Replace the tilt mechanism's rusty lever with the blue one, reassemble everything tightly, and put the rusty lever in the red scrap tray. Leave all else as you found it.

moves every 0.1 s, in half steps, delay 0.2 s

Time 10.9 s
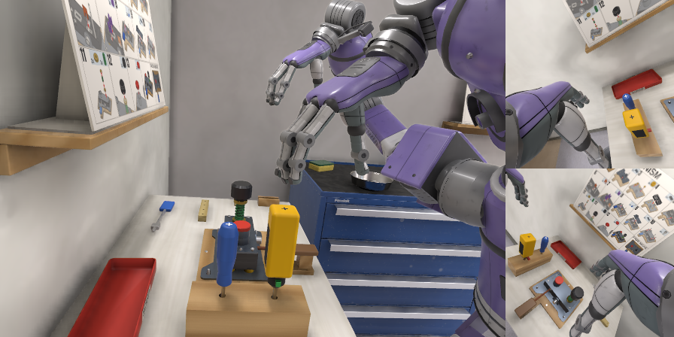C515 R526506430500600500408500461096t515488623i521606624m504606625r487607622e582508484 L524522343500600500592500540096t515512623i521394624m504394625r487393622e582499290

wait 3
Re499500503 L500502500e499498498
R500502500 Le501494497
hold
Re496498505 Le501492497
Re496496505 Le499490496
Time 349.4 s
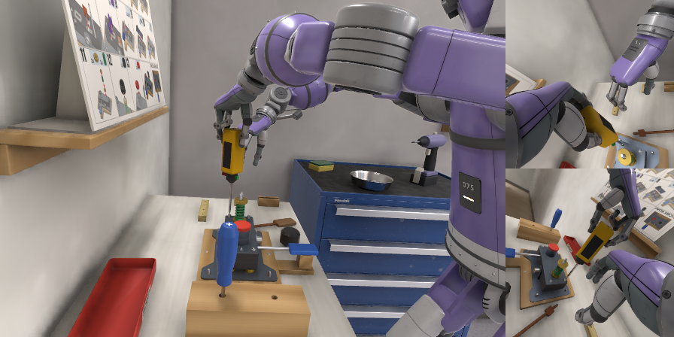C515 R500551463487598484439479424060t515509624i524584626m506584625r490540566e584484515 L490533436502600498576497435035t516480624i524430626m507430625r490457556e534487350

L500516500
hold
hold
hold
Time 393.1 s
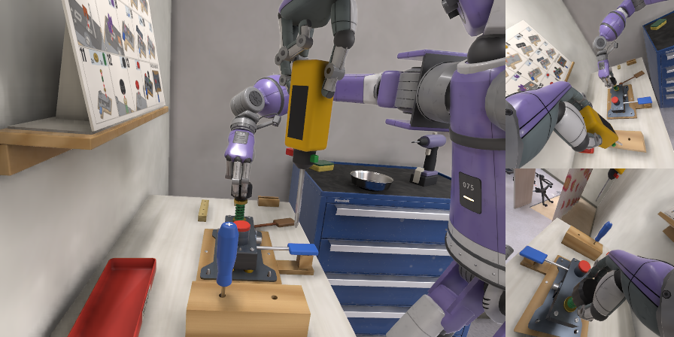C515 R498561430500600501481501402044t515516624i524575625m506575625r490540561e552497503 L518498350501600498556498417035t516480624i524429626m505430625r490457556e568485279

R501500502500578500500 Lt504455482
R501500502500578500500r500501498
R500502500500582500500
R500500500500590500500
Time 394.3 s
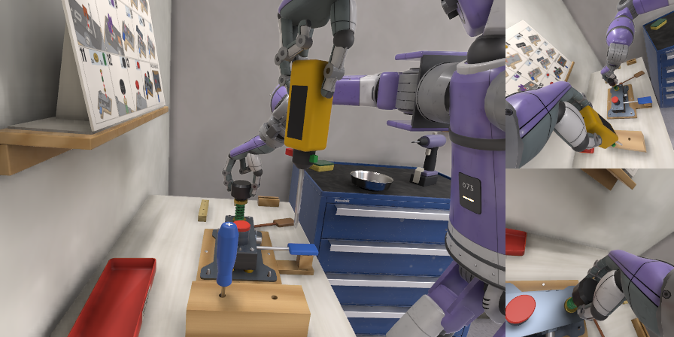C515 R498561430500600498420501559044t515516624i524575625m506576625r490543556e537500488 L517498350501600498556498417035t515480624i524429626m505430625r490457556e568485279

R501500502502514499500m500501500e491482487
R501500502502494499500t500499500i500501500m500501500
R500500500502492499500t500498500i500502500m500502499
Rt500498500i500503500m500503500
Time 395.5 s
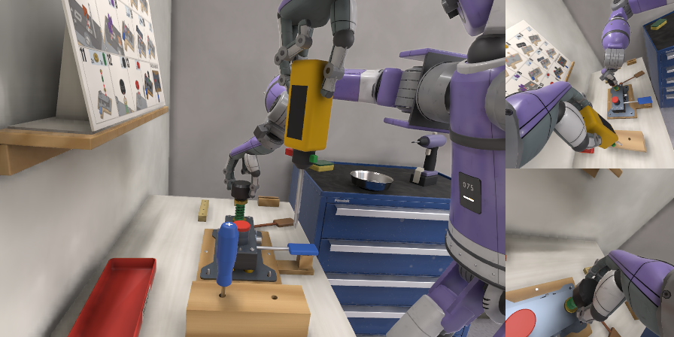C515 R498561430500600500421500562053t515512625i524580625m506580625r490541563e533494483 L517498349501600498556498417035t515480624i524429626m505430625r490457556e568485279

R502500499500384500500t500501500
R500498500498392501500r500500501e575498561
R500498500498404501500e554488539
R500500500497410499500
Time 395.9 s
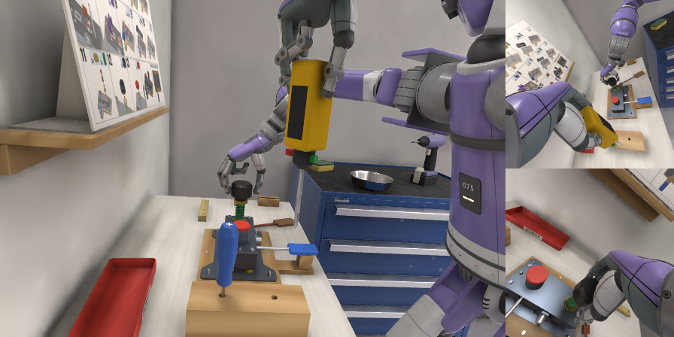C515 R498561430501600501401501484053t515513625i523581625m506580625r490540565e549493500 L518498350501600498556498417035t515480624i524429626m505430625r490457556e568486279

R500500500497418499500 Lt503456482
R498500501498426501500
R498498501498428501500
R497498499500426500500
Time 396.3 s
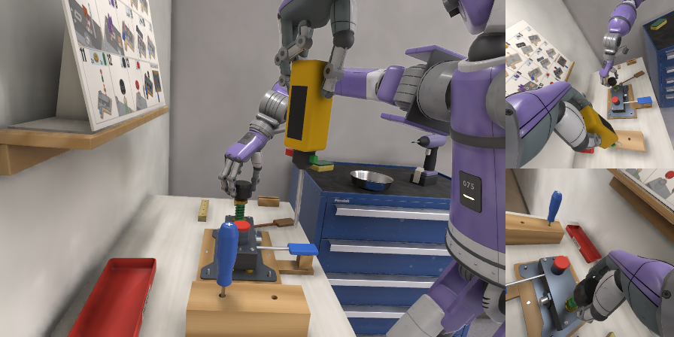C515 R498561430501600500429501430052t515513625i523581625m506580625r490540566e556491505 L517498350501600498556498417035t514480624i524430625m505430625r490457556e568485279

R499500498500422500500e477528486
R502500499500420500500e471542481
R503500501499410498500
R501496497498394501500
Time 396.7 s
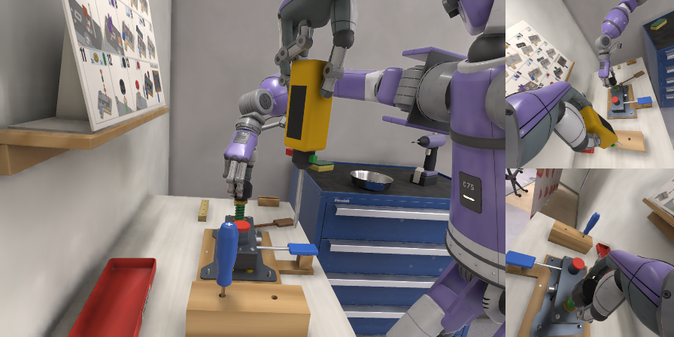C515 R498561430500600501475501403052t515513625i523581625m506580625r490540566e553493503 L517498349501600498556498417035t514480624i524430625m505430625r490457556e568485279

R501502497498388501500
R502502499500390500500t500502500i500498500m500498500e433508429
R502500499502424499500t500505500i500495500m500495500
R500498500503464501500t500500499
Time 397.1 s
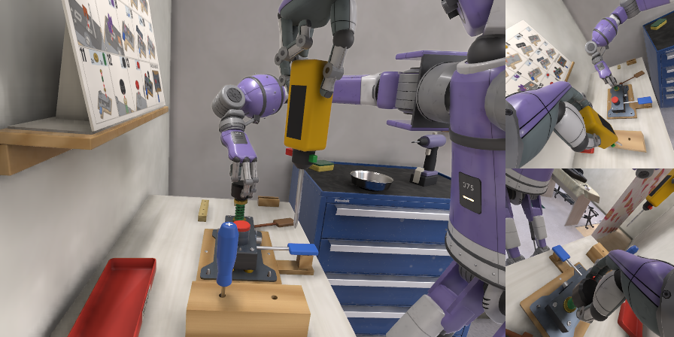C515 R498561430500600499548499412052t515513625i523581625m506580625r490540566e542499494 L517498350501600498556498417035t514480624i524430625m505430625r490457556e568485279

R500500500503494501500t499500499i500495500m500496500
R500500500501514502500t499506499i500499500m500499500r500500499 Lt506456482m500521491
R498500501501550502500t500515498i500496499m500496499r500500497
R498500501500588500500t501523497i499493499m500493498e553490559
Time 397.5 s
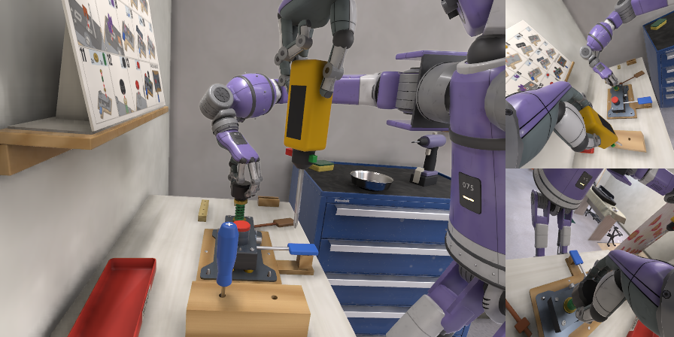C515 R498561429500600500566500425048t516512624i524575625m506575625r490540566e536499487 L517498350501600498556498417035t514480624i524430625m505430625r490457556e568485279

R500500500500610500500t502522497i499492499m500492498r500500497
R500500500500614500500t502523496i499489498m500489497r500500497
R500500500500600500500r500500497
R500500500500590500500r500500497
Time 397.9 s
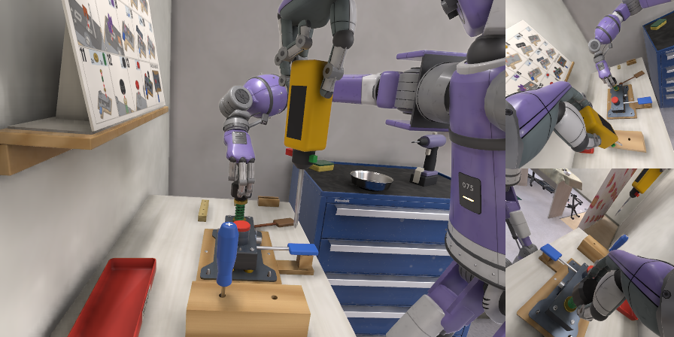C515 R498561430500600501510501401045t515516624i524576625m506576625r490541563e546498497 L518498350501600498556498417035t514480624i524430625m505430625r490457556e568486279

R501500502500582500500r500501497e534486523
R501500502500580500500
R503500501500578500500r500501497
R503502501500578500500
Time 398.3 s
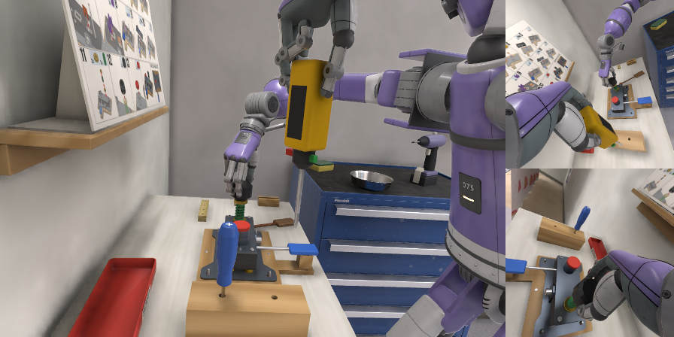C515 R498561430500600501448501415044t515517624i524575625m507576625r490541559e556496505 L517498350501600498556498417035t514480624i524430625m505430625r490457556e568485279

R501502502500584500500
R500500500500590500500t504521496r500501499
R500500500500598500500
R501500502500608500500
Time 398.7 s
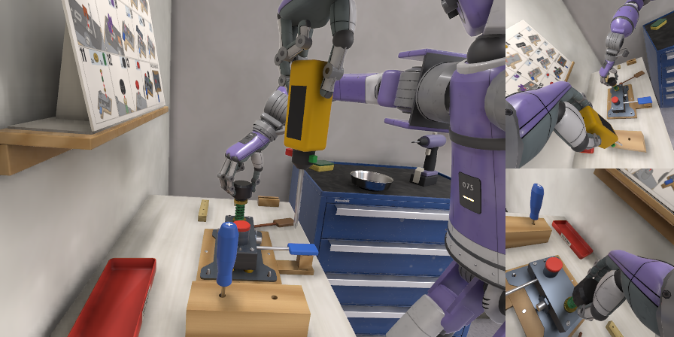C515 R498561430500600500410500457044t515517624i524575625m507576625r490542556e557496506 L517498350501600498556498417035t514480624i524430625m505430625r490457556e568485279

R501500502502612499500e420510433
R501500502502616499500
R501500502502614499500e423510414
R503500501503616498500e428498408
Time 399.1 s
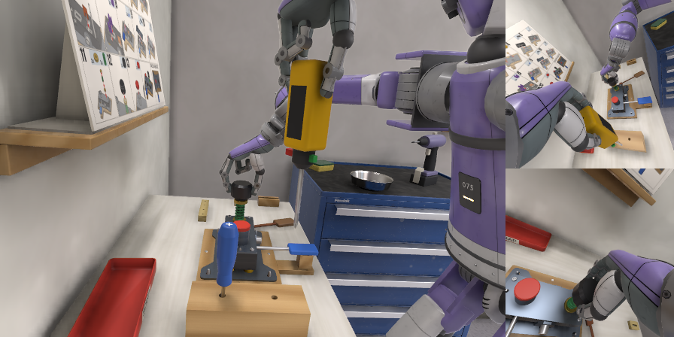C515 R498561430500600499405500531044t516517624i524575625m507576625r490543556e545499496 L517498350501600498556498417035t514480624i524430625m505430625r490457556e568485279

R503500501503590498500t501510499i499495500m500495499e448482427 Lt507456482
R502500499503548498500t499500500i500501500m500500501
Rt500499500m500501500e490484485
R503500501502494499500t501499500i500502500m500501500
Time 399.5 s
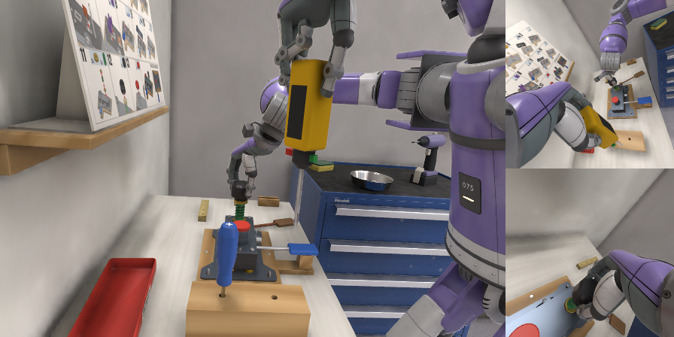C515 R498561430499600499447500585045t516516624i524576625m507576625r490543556e531499480 L517498349501600498556498417035t515480624i524430625m505430625r490457556e568485279

R501500502502462499500t501498500i500502500m500502500e512482518
R501500502502422499500t500498500i500502500m500502500
R501500502500396500500t499497500
R501500502499386498500t499499500r500499502
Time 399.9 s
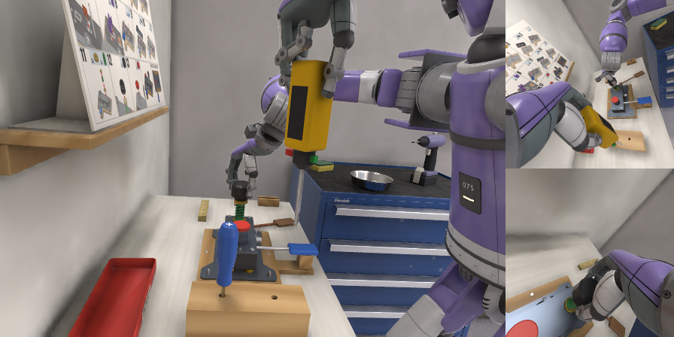C515 R498561430500600500434500575050t517514625i524578625m507579625r490543556e531496480 L517498349501600498556498417035t516480624i524429625m505431625r490457556e568485279

R500500500500384500500r500499503
R498500501498384501500r500499505e584496574
R500498500498390501500i499501500r500499505
R500498500498404501500t499501500r500499505
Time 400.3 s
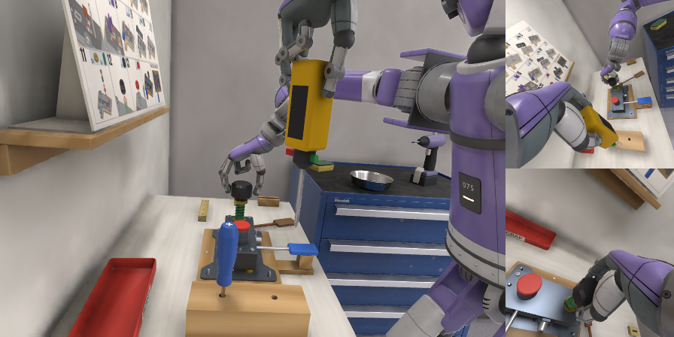C515 R498561430501600501400501504053t516512624i524579625m507580625r490542558e545494496 L517498350501600498556498417035t516480624i524429625m505431625r490457556e568485279

R500500500500410500500r500499504
R498500501499418498500 Lt504455482m500520491
R498498501497424499500e504490502
R498498501498426501500r500500501
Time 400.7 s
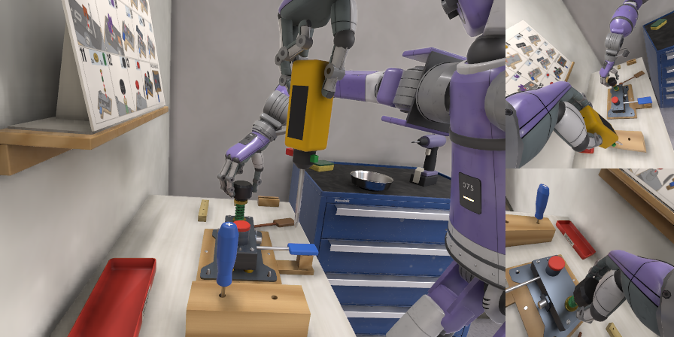C515 R498561430501600501420501440052t515513624i523580625m507580625r490540564e556493505 L518498350501600498556498417035t516480624i524429625m505431625r490457556e568486279

R498500501501424502500
R500500500500422500500r500500501e476522485
R501500497499418498500e470534479
R502500499499406498500
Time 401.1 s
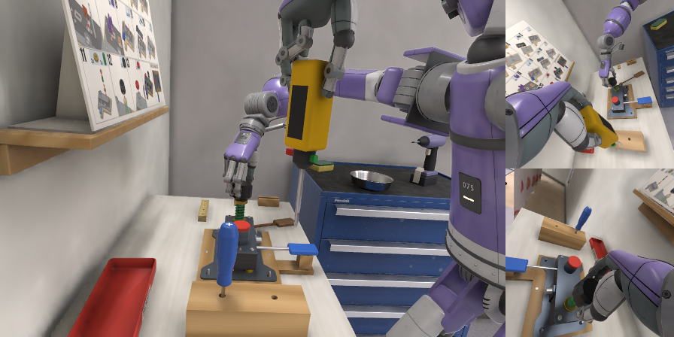C515 R498561430500600501462501407052t515513624i523580625m507580625r490540565e555492504 L518498350501600498556498417035t515480624i524430625m506430625r490457556e568485279

R502500499498394501500
R502500499498386501500
R501500497500392500500t500503500i500497500m500497500e431506428
R502500499502428499500t500505500i500495500m500495500
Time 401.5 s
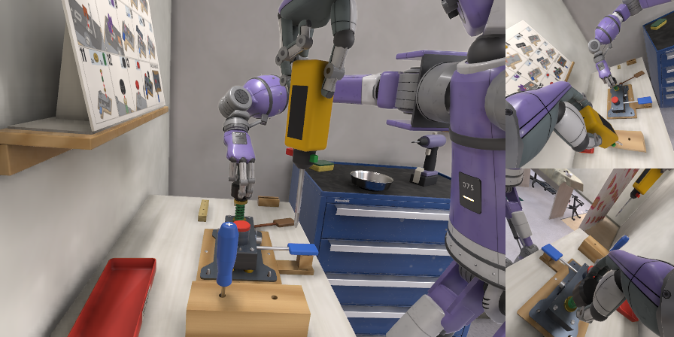C515 R498561430500600500531500405052t515513624i523580625m507580625r490540566e546498497 L518498350501600498556498417035t515480624i524430625m506430625r490457556e568485279

R500500500503468501500t500501500m500495500
R501500502503496501500i501500500m499500500
R500500500501508502500t499510499i500498500m500497499r500500499
R500500500500508500500t500519497i499494499m500493498r500500497
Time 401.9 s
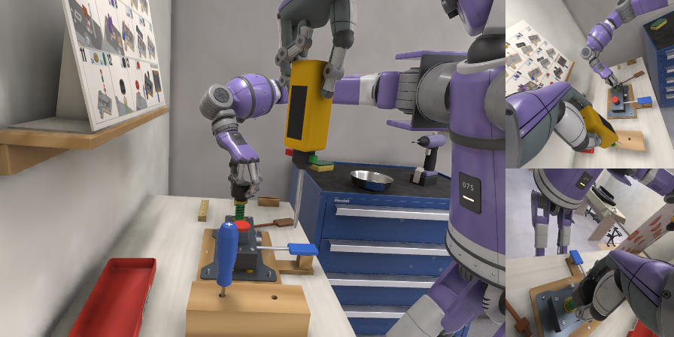C515 R498561430500600499568499426048t516513625i523576625m507576625r490540566e536500487 L517498350501600498556498417035t515480624i524430625m506430625r490457556e568485279

R500500500500504500500t501523495i499491498m500490497
Rt501521496r500500497
Rt501523495i499489498m499488497r500500497
R502498499500508500500t501522496
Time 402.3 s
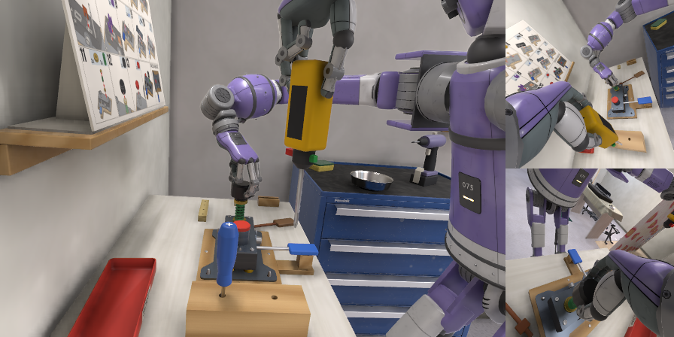C515 R498561430500600499564499423045t516516624i524575625m506576625r490540563e537500488 L517498350501600498556498417035t515480624i524430625m506430625r490457556e568485279

R501498497501546502500i499490499r500500497
R501498497503588501500m500489497e551490557
R500498500500610500500t501523495r500501497
R500500500498614501500
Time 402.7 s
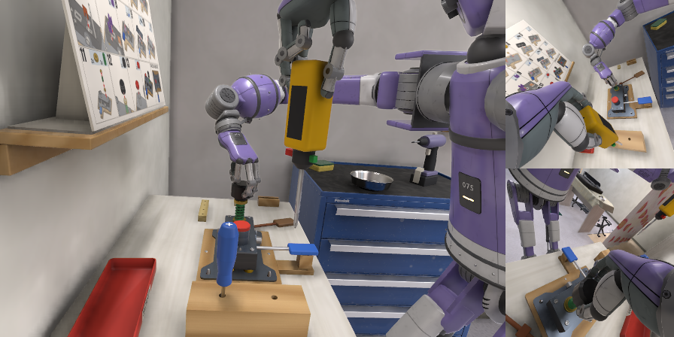C515 R498561430500600500547501412044t516516624i524574625m506575625r490540559e539499491 L517498350501600498556498417035t515480624i524430625m506430625r490457556e568485279

R500500500500602500500
R500500500500588500500r500501499e541482530
R500500500500582500500
R501500502500580500500
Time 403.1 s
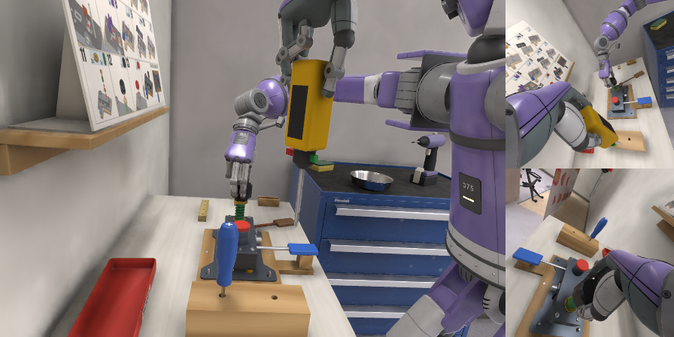C515 R498561429500600501473501404044t515516624i524575625m506575625r490541557e552497503 L518498350501600498556498417035t515480624i524430625m506430625r490457556e568486279

R501500502500578500500r500501499
R501500502500582500500
R501500502500586500500
R500500500500592500500
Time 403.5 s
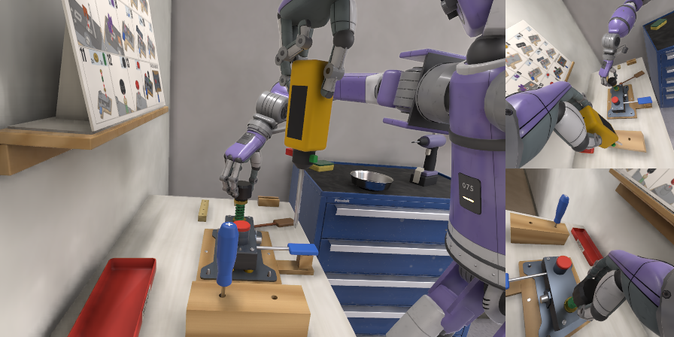C515 R498561429500600500425500433044t515516624i524575625m506576625r490543556e557496506 L517498350501600498556498417035t515480624i524430625m506430625r490457556e568486279

R500500500502602499500t503521496
R501500502502610499500
R501500502502612499500e420512428
R501500502502614499500
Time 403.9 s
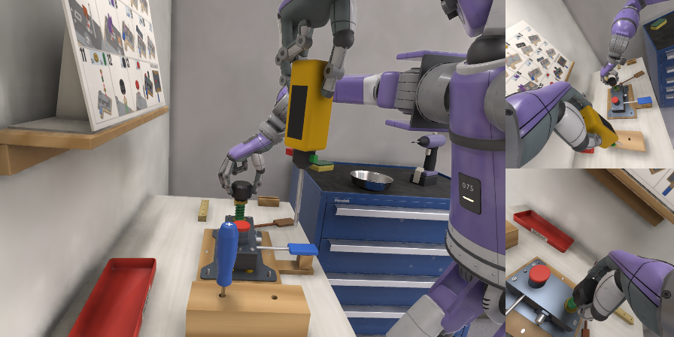C515 R498561430500600499400500496044t515517624i524575625m506576625r490543556e552498502 L517498350501600498556498417035t515480624i524430625m506430625r490457556e568486279

R501500502502614499500e425514410
R503500501503612498500t503518497i499491499m500490498e433496412
R503498501503580498500t501508499i499496499m500496499e454480432
R503498501503542498500t499500500i500501500m500501500
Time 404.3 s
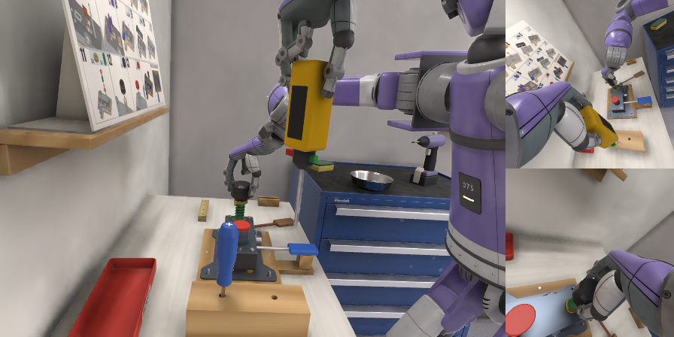C515 R498561430499600499428500569044t515516624i524575625m506576625r490543556e536501487 L517498350501600498556498417035t515480624i524430625m506430625r490457556e568485279

R503498501501508497500t500499500i500501500m500501500e492484488
R503500501501490497500t500498500i500501500m500501500
R501500502502454499500t500498500i500502500m500502500e516480525
R501500502502416499500t500497500i500503500m500503500
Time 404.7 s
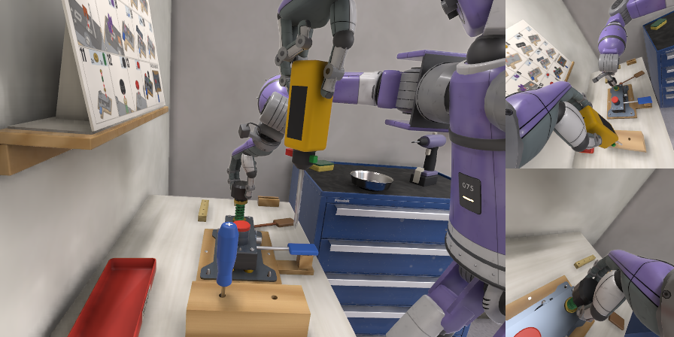C515 R498561430499600500448500585048t515514624i524577626m506578625r490543556e530498479 L517498350501600498556498417035t515480624i524430625m506430625r490457556e568486279

R500498500500392500500
R503502501499386498500t500499500m500501500r500499503
R500500500500388500500t500501500r500499505
R500500500500388500500r500499505
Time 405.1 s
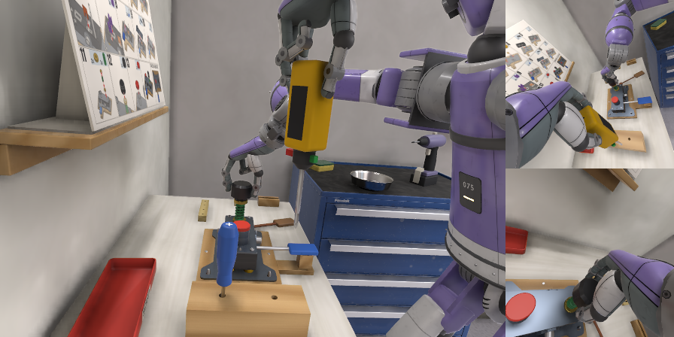C515 R498561430500600500408500540054t515512624i524580626m506580625r490543556e537494489 L517498350501600498556498417035t515480624i524430625m506430625r490457556e568485279

R500498500500396500500r500499506
R499500503497404499500r500499505e552492536
R499500503497412499500r500499504
R498498501497420499500
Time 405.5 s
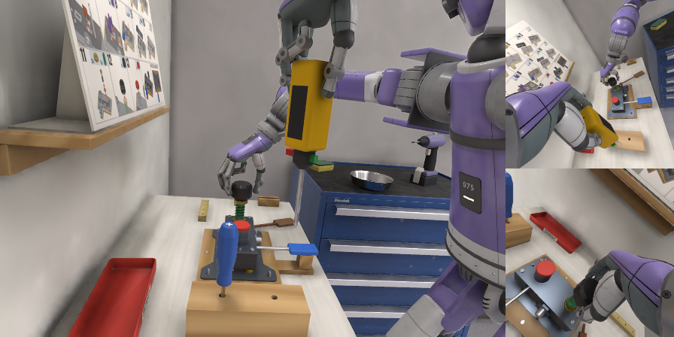C515 R498561429500600501407501464053t516513624i524580626m506580625r490541563e553494503 L518498350501600498556498417035t515480624i524430625m506430625r490457556e568485279

R497500499500426500500
R498500501500428500500
R498500501500424500500
R499498498500422500500e476522485
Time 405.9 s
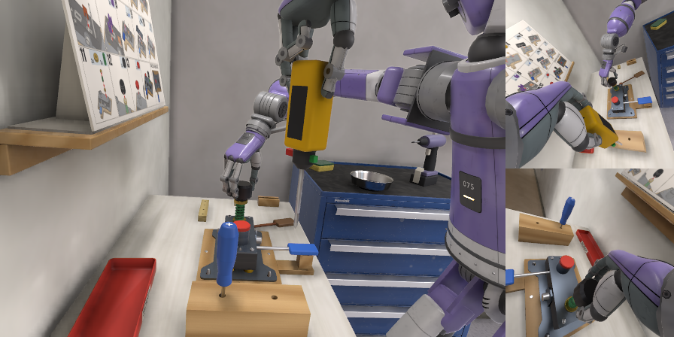C515 R498561430500600501441501419053t516513624i524580626m506580625r490540566e556493505 L517498350501600498556498417035t515480624i524430625m506430625r490457556e568485279

R501498497500416500500
R502500499499404498500
R500498500497392499500
R502502499499386498500
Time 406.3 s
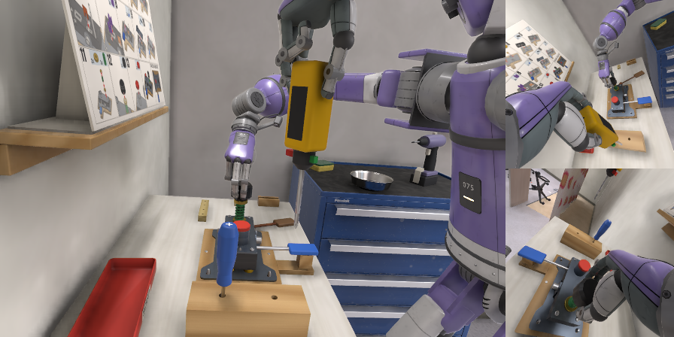C515 R498561430500600501495501400053t516513624i524580626m506580625r490540566e551496502 L517498350501600498556498417035t515480624i524430625m506430625r490457556e568485279

R502500499500396500500t499504500i500496500m500496500
R502500499500436500500t499505500i500495500m500495500
Rt499500500i500495500m500495500
R502500499503500501500t499504500i499499500m500499500
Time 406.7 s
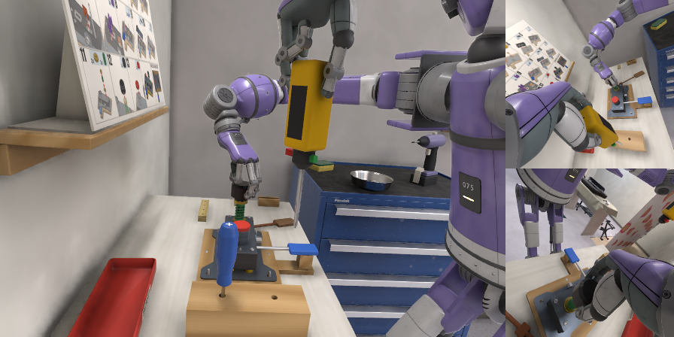C515 R498561429500600499564499423050t516513625i524578626m506578625r490540566e538500490 L517498350501600498556498417035t515480624i524430625m506430625r490457556e568485279

R500500500503508501500t500512499i499497499m500497499r500500498
R500500500501508502500t500521497i499493499m500494498r500500497
Rt501523495i499491498m500492497
R501500497500500500500t501523495i499488498m500489497r500500497
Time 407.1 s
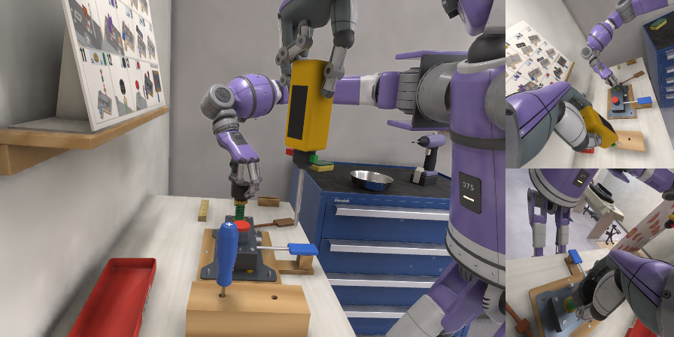C515 R498561430500600500565500424046t516515625i524575625m506576625r490540565e537500488 L517498350501600498556498417035t515480624i524430625m506430625r490457556e568485279

Rt501523495r500500497
hold
R500500500500514500500r500500497
R500500500501554502500i499490498e532492539
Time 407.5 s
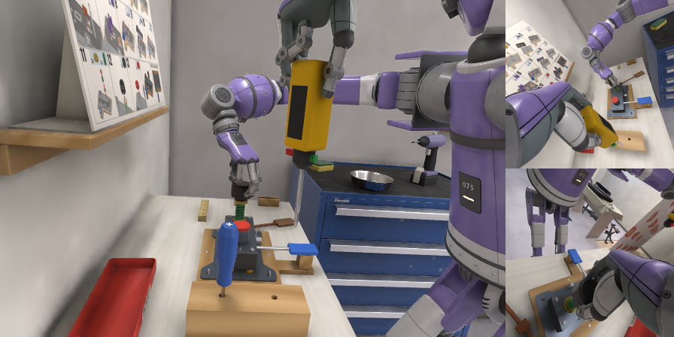C515 R498561430500600500564500423044t516515624i524574625m507575625r490541561e537500488 L517498350501600498556498417035t515480624i524430625m506430625r490457556e568485279

R500500500501594502500
R500500500500612500500r500501498
R500500500498608501500e565486556
R498500501500598500500
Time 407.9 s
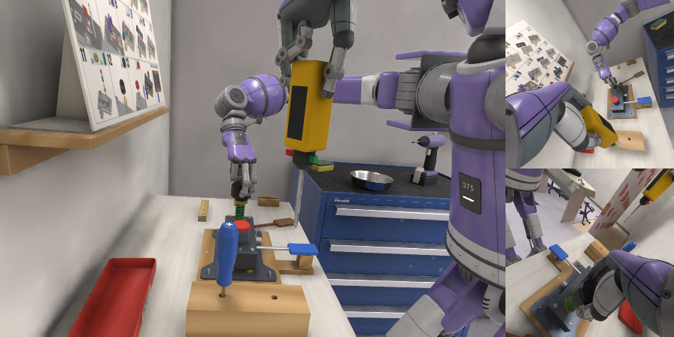C515 R498561429500600501523501403044t515515624i524574625m507575625r490541558e543499495 L518498350501600498556498417035t515480624i524430625m506430625r490457556e568486279

R498500501500586500500t503523495r500501499
R500500500500584500500
R501500502500580500500
R501500502500580500500
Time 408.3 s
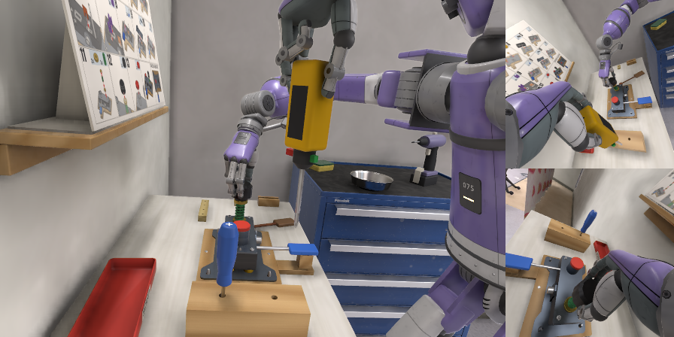C515 R498561429500600501457501410044t515516624i524574625m507575625r490542556e554496504 L518498349501600498556498417035t515480624i524430625m506430625r490457556e568486279

R501500502500582500500
R500500500500586500500
R500500500500592500500
R500500500502600499500t504522496i498488498r499501500
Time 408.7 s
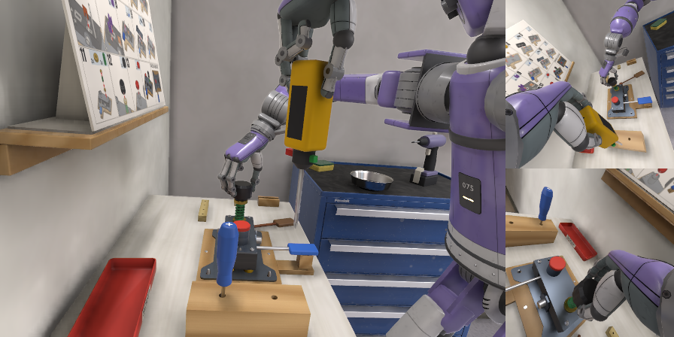C515 R498561430500600500414500449044t515516624i524575625m507576625r490542556e557497506 L517498350501600498556498417035t515480624i524430625m506430625r490457556e568486279

R501500502502610499500e426508441
R501500502503616501500
R501500502503614501500
R503500501502616499500e425512410
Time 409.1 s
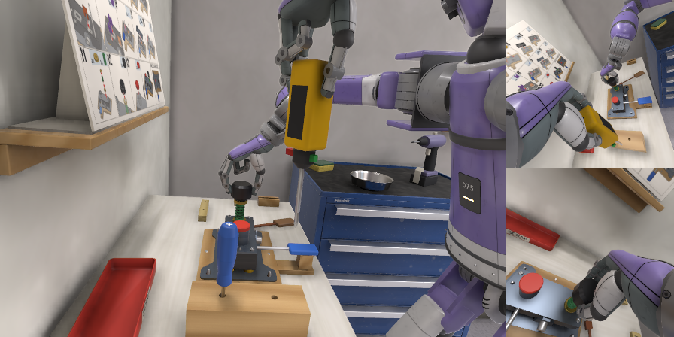C515 R498561430500600499402500519044t516516624i524575625m507576625r489543556e547499498 L517498350501600498556498417035t515480624i524430625m506430625r490457556e568485279

R503500501502608499500t502517497i499491498m499492498e435490411
R502498499503572498500t501506500i500497500m500497500e458480439
R502498499503534498500t500499500i500501500m500501500e480482470
R503498501501506497500t501499500i500501500
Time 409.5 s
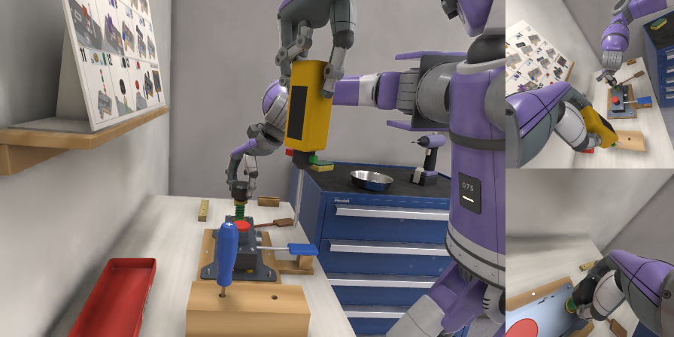C515 R498561430499600499443500582045t516516624i524575625m506576625r489543556e533500482 L517498350501600498556498417035t515480624i524430625m506430625r490457556e568486279

R503500501502486499500t501498500i500502500m500501500e502482506
R501500502502446499500t501498500i499502500m500502500
R501500502502410499500t500497500i499503500m500503500
R501500502499390498500t500498500i500502500
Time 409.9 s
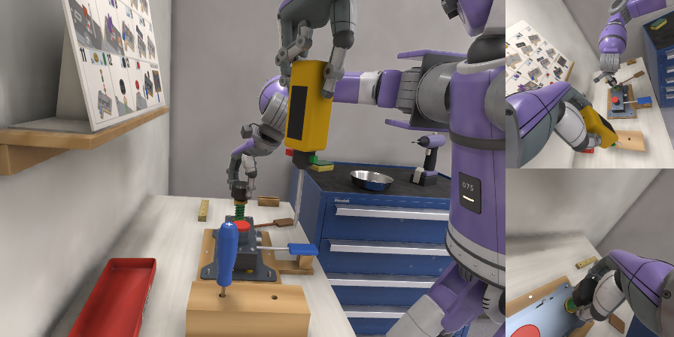C515 R498561430499600500442499582049t516514624i524578625m507578625r489543556e530497479 L517498350501600498556498417035t515480624i524430625m506430625r490457556e568485279

R500500500499386498500m500501500r500499501
R500498500500384500500t500501500r500498505
R500498500500386500500r500499505e580494567
R500500500498398501500t499501500r501499505
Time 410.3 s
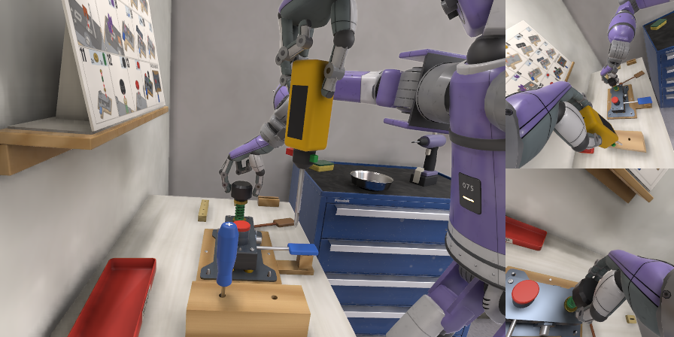C515 R498561430501600501401501517054t516512624i524580625m507580625r489543557e542495494 L518498350501600498556498417035t515480624i524430625m506430625r490457556e568486279

R500500500497404499500r501499505
R501502502499414498500
R498498501498420501500r500499503e512486507
R497498502498428501500
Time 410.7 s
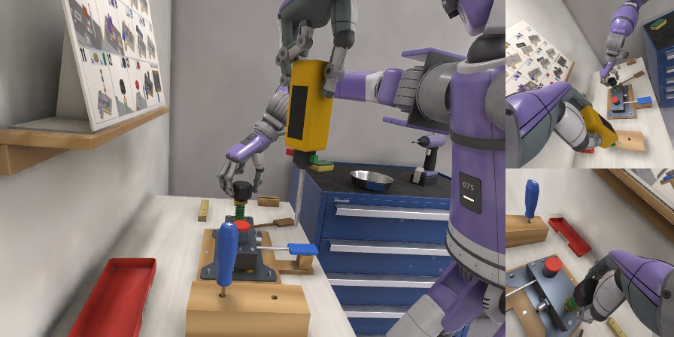C515 R498561429501600501416501447053t515513624i524580625m507580625r490541564e555494505 L518498350501600498556498417035t515480624i524430625m506430625r490457556e568485279

R496498501500428500500
R498502501500424500500e480514487
R499500498500420500500e471530481
R502500499499414498500
